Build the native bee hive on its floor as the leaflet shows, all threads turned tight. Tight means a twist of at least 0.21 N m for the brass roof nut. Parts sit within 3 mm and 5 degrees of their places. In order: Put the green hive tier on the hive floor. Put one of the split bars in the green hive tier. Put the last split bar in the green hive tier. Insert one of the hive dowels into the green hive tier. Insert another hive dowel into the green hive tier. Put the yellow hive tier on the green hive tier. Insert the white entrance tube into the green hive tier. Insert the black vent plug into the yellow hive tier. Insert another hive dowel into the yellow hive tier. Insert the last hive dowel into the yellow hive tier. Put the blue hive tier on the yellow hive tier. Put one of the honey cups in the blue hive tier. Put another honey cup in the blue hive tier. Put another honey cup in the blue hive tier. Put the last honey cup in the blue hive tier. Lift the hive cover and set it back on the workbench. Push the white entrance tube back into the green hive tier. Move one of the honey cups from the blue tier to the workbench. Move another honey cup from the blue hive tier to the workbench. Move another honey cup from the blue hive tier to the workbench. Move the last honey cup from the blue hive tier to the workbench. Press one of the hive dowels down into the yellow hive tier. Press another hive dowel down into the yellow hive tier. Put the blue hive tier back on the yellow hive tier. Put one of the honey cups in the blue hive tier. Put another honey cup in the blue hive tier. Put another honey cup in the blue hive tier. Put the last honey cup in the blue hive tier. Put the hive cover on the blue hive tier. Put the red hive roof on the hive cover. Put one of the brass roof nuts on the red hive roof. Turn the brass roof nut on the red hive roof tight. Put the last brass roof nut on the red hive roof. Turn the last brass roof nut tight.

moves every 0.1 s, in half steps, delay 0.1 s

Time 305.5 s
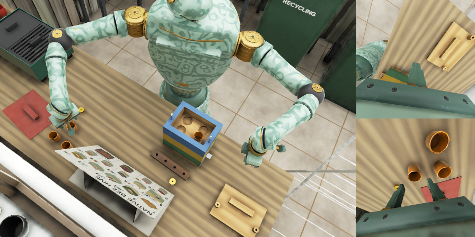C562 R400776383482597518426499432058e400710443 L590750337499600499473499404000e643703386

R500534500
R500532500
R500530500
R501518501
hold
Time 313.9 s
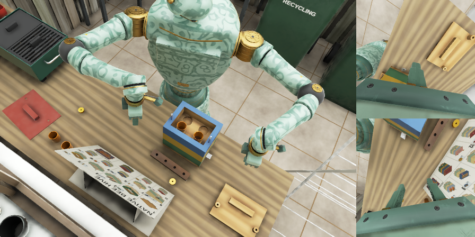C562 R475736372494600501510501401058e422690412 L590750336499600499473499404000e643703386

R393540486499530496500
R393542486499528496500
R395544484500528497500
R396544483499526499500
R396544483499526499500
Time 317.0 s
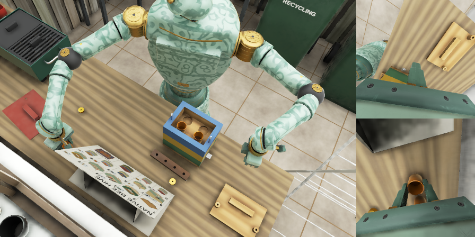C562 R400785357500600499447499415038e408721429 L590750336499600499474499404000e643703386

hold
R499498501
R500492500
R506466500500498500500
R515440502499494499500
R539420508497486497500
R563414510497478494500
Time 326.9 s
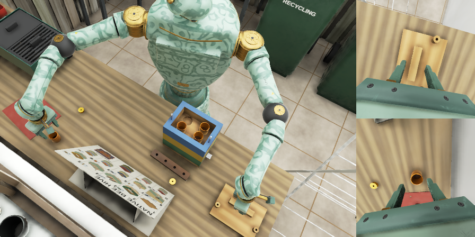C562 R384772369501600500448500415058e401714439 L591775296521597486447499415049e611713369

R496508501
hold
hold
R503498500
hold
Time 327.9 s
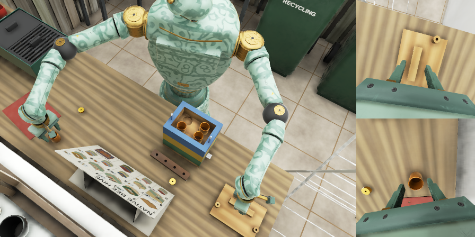C562 R384782369500600499447499415058e402717439 L591775296521597486447499415049e611713369

R501516501
hold
R500498500
hold
R500498500500500500479
hold
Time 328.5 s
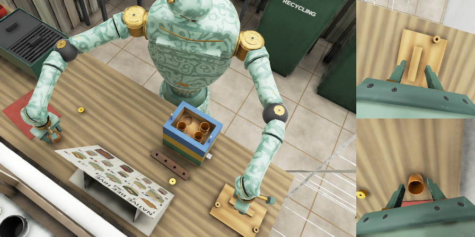C562 R384785369500600499447499415058e403720438 L591775296521597486447499415049e610713369

hold
hold
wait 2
R505482503
R511458506499498499500
R535442515497494497500
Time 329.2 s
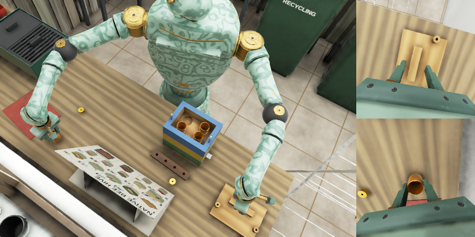C562 R384783369500600499447499415039e403719439 L591775296521597486447499415049e610713369

R567444526496490493497
R592448536496488490500
R601452541496486490500
R604454538496484490500
R607454535498482489500e492478526
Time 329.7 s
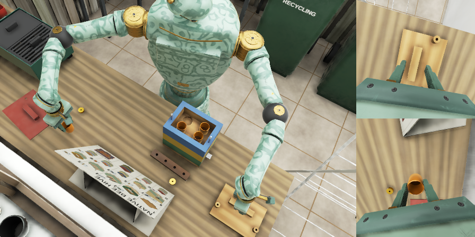C562 R404769377506600495456498410039e398714450 L592775296521597486447499415049e610713369

R609452531499482490500
R609452528499482490500
R609454526499482490500
R609454526498482491500
R611454524499482493500
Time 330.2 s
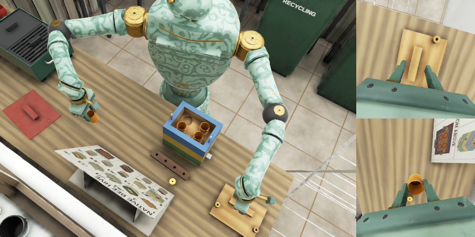C562 R432758384514599495470499404039e396709454 L591775296521597486447499415049e610713369

R612454523500480494500
R612454520500480494500
R611454519499480496500
R611454519500480497500
R611456519500478497500
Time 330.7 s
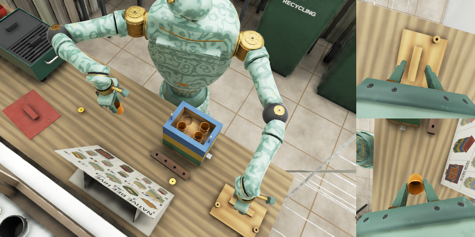C562 R460746390518598497487499401039e399706444 L591775296521597486447499415049e610713369

R612458517500478497500
R611458516500478500500
R611460513499478501500
R613462509500476503500
R614464505498474504500
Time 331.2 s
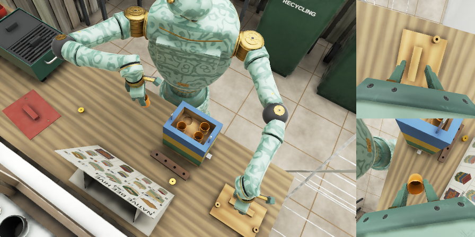C562 R488736394517599500507498400039e411697423 L592775296521597486447499415049e610713369

R613468500498474504500
R611474492498474507500
R610480479498472510500
R605488462497470511500
R598498444495470512500
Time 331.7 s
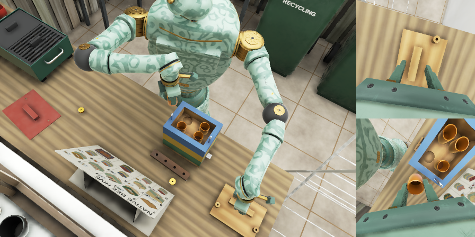C562 R517729391508600502531499405039e438686403 L591775296521597486447499415049e610713369

R577510445495476512500
R552518459494484508500
R528520477496490504500
R513514488
hold
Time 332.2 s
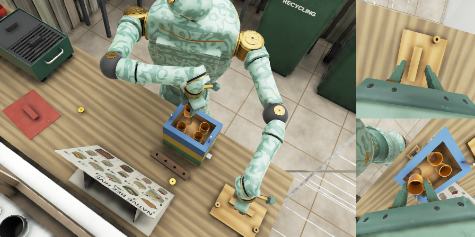C562 R532732381500600500546500411039e461686395 L592775296521597486447499415049e610713369

hold
R500498500
hold
R500500500
R500502500
R500504503
R500516503
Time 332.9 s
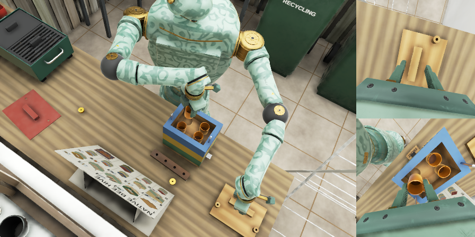C562 R532733380500600500546500411039e462687395 L592775296521597486447499415049e610713369

R500534503
R500548503
R499550501
R499544501
R500532503
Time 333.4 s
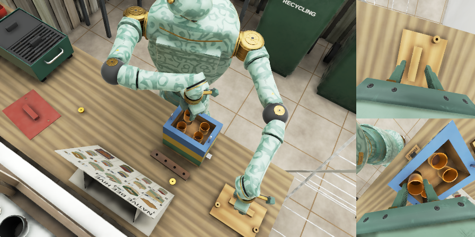C562 R532742380500600500546500411039e461693394 L592775296521597486447499415049e610713369

R501522501
R501518501e500522497
R499516501
R500510503
R500504500
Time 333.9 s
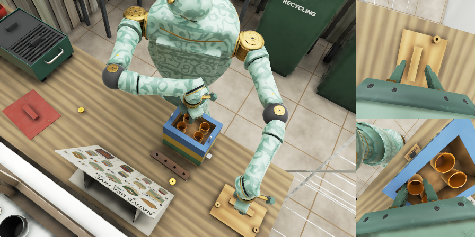C562 R532749380500600500546500411039e461699393 L592776296521597486447499415049e611713369

R501502501
hold
hold
L500516503
L500532503500502500500
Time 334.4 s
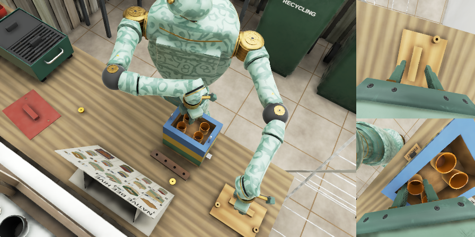C562 R532749380500600500546500411039e461699393 L592776296521597486447499415049e610713369

L500538503
L499534501
L500532500
L500530500
L501518501
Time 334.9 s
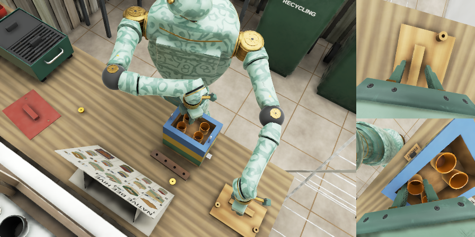C562 R532749381500600500546500411039e461699393 L592785296521597486446499416049e609718369

hold
hold
hold
R500502500500500500508 L500498500500500500460
L500498500500500500460
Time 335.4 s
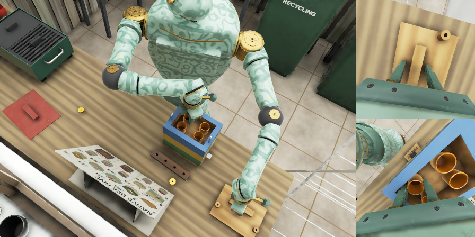C562 R532749381500600500546500411040e461699393 L592787296521597486446499416049e608719370

L499498501500500500465
hold
R500494503
R500474503
R500450500 L499490501
R500432500 L498462504
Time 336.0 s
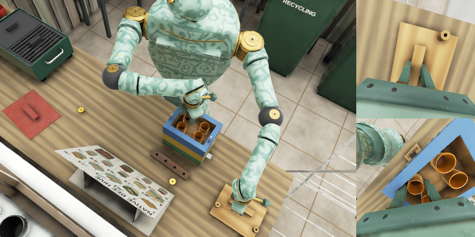C562 R532748381500600500546500411047e461698393 L592787296521597486446499416024e608719370

R499424501 L494430508
R498422504 L486406521
R492430510500502500500 L479400530
R464466529500514497500 L477398534
R434504552500526494500e418498520 L475398536
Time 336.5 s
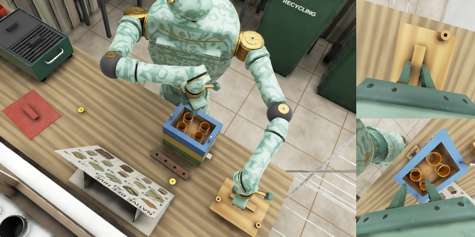C562 R531729381500600500546500411047e461684396 L589770300521597486446499416024e614710370

R412528560500530494500e401516524 L474396537
R405534556500530497500 L472394538
R401536543500528497500 L475396536
R396536531501526499500 L475396536
R390536524501524499500 L472398538
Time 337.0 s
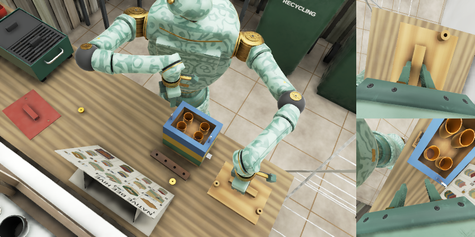C562 R510734393504600498523497403047e437686404 L583744309521597486446499416024e619695372

R388536520501524501500 L469402544
R389534517500522503500 L462410553
R389534514500522503500 L456424564
R387536512500520503500 L448444577
R388536510501520504500 L442464585
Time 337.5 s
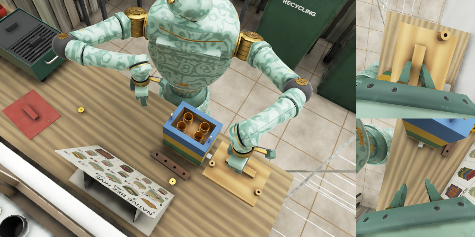C562 R482743398504600497502497400047e412694423 L574721322521597486446499416024e618681375

R388534510501520504500 L440480589
R388534510501520504500 L439490590
R386534508503518506500 L438496593
R385534507501518507500 L437498594
R386534508501518507500 L437498592
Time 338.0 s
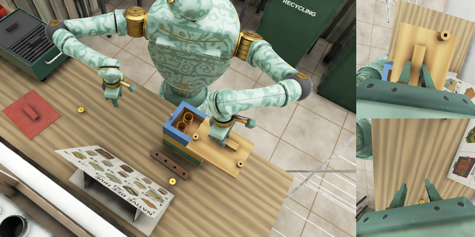C562 R454752400502600498485498401047e398702448 L559717344522597486446499416024e615677376

R386534508501518507500 L437498592
R385532507501518507500 L439498590e451494490
R385530507502518509500 L442498585e449494492
R385530509504516507500 L457506566e461500492
R385530509504516507500 L472516541
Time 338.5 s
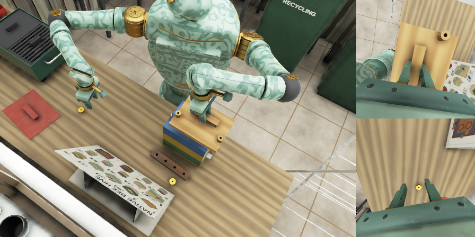C562 R424760401497600499470498405047e395706466 L544717367522597486446500416024e604675373

R386528508502518509500 L486514521
R386528508504518510500 L492508510
R385526507504518510500
R385524507504516510500
R385522504505516509500
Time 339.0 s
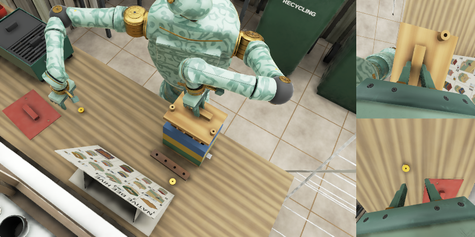C562 R395768402491600504456499410047e395707472 L540720373522597486446500416024e599677372

R384522502507518510500
R384520500507518510500
R384518500505516512500
R387516497505516512500
R393516497508516512500
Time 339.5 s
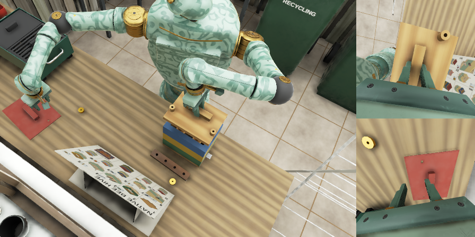C562 R365773402485598510442500418047e395709465 L540720373522597486446500416024e599677372

R422522497505512509500
R453528499503506506500
R476522500501502504500
R489512502
hold
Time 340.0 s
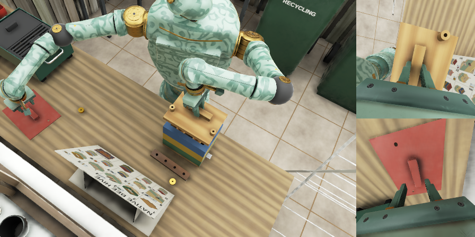C562 R347779402482597516435500424047e397713452 L540720373522597486446500416024e599677372

hold
R500498500
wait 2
L503500503
L504506504
L503510503
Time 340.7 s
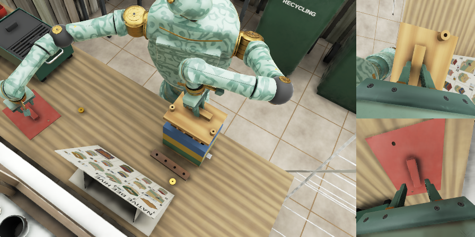C562 R347779402481597516435500424047e397713452 L540720373522597486446500416024e600677372

L500512503
L500514503
L500516503500502500500
hold
hold
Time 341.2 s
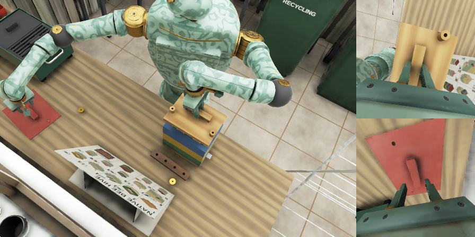C562 R347779402481597516435500424047e397713452 L540724373522597486446500416024e600680371

hold
L501512501
L501528501
L501536501
L501534501
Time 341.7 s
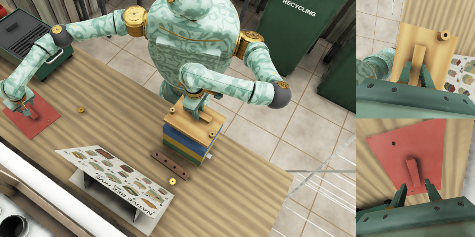C562 R347779402481597516435500424047e397713452 L540728373522597486446500416024e600683370

L500534503
L500532503
L500524503
L501512501
L501504501
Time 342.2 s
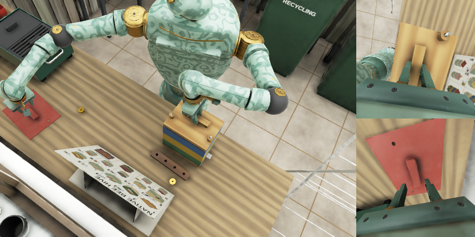C562 R347779402481597516435500424047e397713452 L540737373522597486446500416024e600689369

hold
hold
R501516501
R501532501499500501500
R499540501
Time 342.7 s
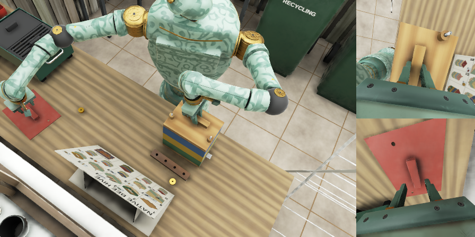C562 R347781402481597516435500424047e397714452 L540737373521597486446500416024e600689369

R500536500
R501532501
R501528501e503504492
R501516501
R500504500
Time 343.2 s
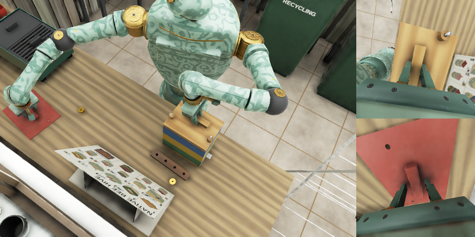C562 R347791402480597515435499424047e398717450 L540737373521597486446500416024e600689369

hold
hold
R501498501500500500460 L500502500500500500525
R501498501500500500460
R500498500500502500461
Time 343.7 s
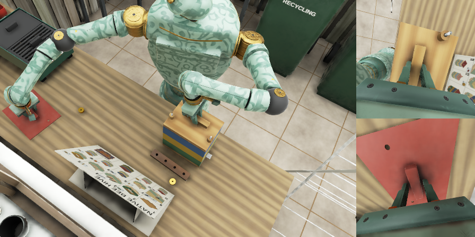C562 R347791402480597515435499424025e398717449 L540737373521597486446500416039e600689369

hold
L501494501
L501474501
R503492500 L501452501
R510470499499498499500 L499440501
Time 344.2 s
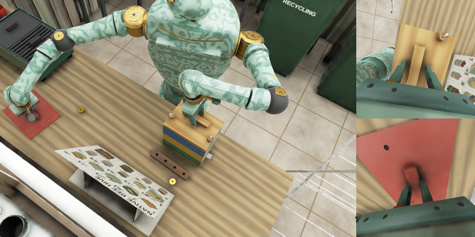C562 R347791402480597516435499424023e398717449 L540734373521597486446500416049e600688369

R523450496499496499500 L501440501
R554448492497492494500 L501450501
R586460485498486491500 L503462500
R603470483496484490500 L500478500
R607472482496484490500
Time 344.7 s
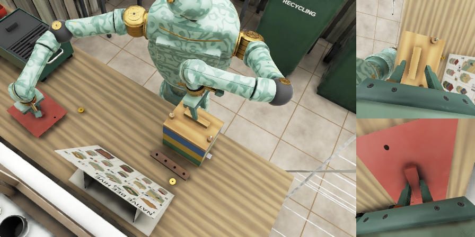C562 R360781399483598512441500419023e396712457 L540722373521597486446500416049e600679372

R607472482498484489500
R603474483498484489500
R586478488498488491500
R564484491499490493500
R536490495
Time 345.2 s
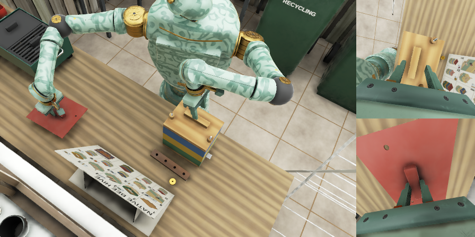C562 R384775395489599508451501413023e395710462 L540721373522597486446500416049e600678372

hold
R503498500
hold
B500501499
B503508489
B507520473
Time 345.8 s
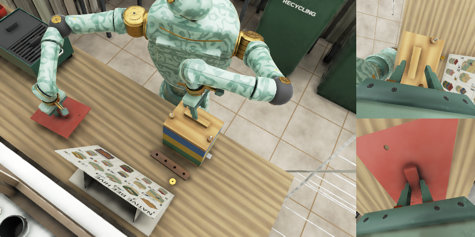C562 R387774395490599508453502412023e395710462 L540721373522597486446500416049e600678372

B510529459
B510530458
B508522470
B504512484
B503513483
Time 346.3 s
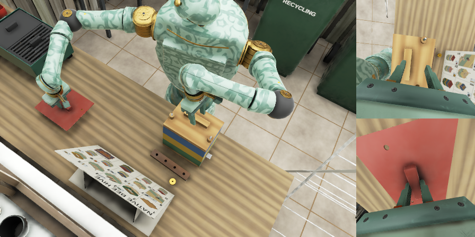C562 R389774406491599509443502418023e405710472 L539721366520597484436500423049e597678358

B505523470
B507531459
B506529463
B503517478
B502510486
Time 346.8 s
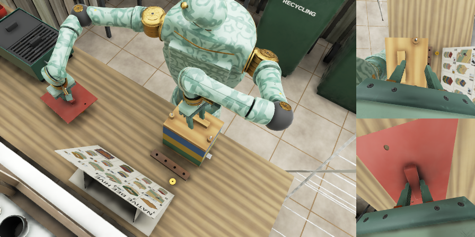C562 R393774416492599510435502424023e415710480 L537722361518597482428500430049e595678347

B502515478
B503526464
B503531458
B502525466
B501513482
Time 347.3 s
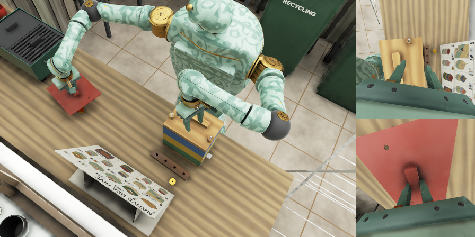C562 R397774427493599511427502431023e426710489 L535721359516597480422500438049e591678339

hold
hold
hold
hold
hold
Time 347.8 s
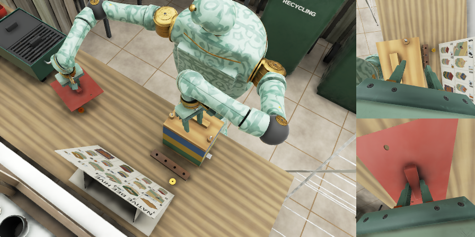C562 R398774431494599511425502434023e429710491 L534721358515597479420500440049e590678336

hold
R519482480496482498500 L510482481497496505500
R540466458493464495500 L519464459494490511500
R558452439492450494500 L529446439491484516500
R567448431489444494500 L531440429490482519500
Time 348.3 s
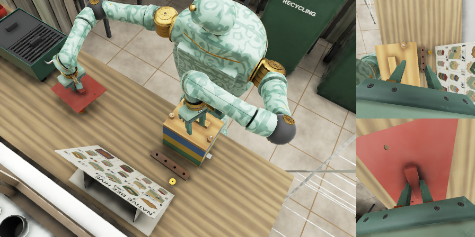C562 R404770426494600507438502422023e429709491 L537717352511597477423494437049e594676336

R573446429488440492500 L531436427490482519500
R577446433488440492500 L532434425489482518500
R581448438488438495500 L532432425488482519500
R584450441489438497500 L532434425489482521500
R588452442489438497500 L532434425490482522500
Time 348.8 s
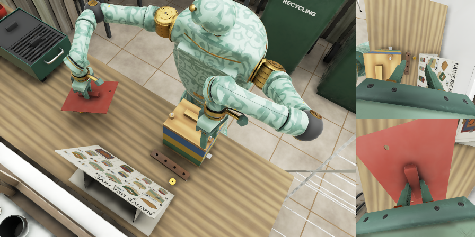C562 R423757408498600494488494401023e428708484 L545700333498595470437475426049e612671337

R589452444489440497500 L534434424490480522500
R592450447489440499500e497486452 L534432424492480521500
R595450450489438499500e499484448 L532432425492482521500
R596452451489438499500e500486443 L531434427492484521500
R596454454490438501500 L529440431492484521500
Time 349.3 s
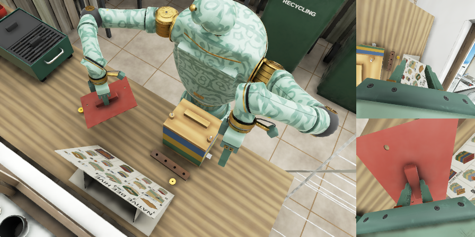C562 R447744394505599485543485411023e427705472 L553682313486591462456460419049e623669340

R597454456489438502500 L524450443493486517500
R600454459489440502500 L519462459495490512500
R600456461489440502500 L511478479495494507500
R600458464490438504500
R599460467488438505500
